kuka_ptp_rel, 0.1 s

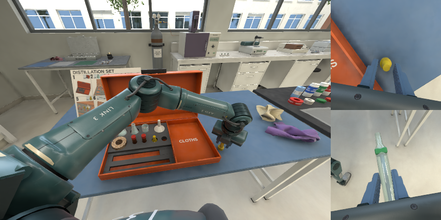R joints 81 133 -83 102 -61 69 110, 208 -606 151, 48 15 -86, 54 -83 15, 23. L joints 95 -6 -108 70 -94 68 -120, 511 -105 43, 26 -6 -97, -30 -95 -2, 31. Torso joints 376. Base. Head 20 36. Camera 112 30 470, 76 28 -59, 34 -94 0

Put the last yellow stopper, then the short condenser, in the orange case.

R: GRIP(18.1)
L: PTP_REL {A1 -0.04, A2 -0.04, A3 -0.02, A4 -0.10, A5 0.00, A6 -0.01, A7 -0.07}
L: GRIP(26.1)
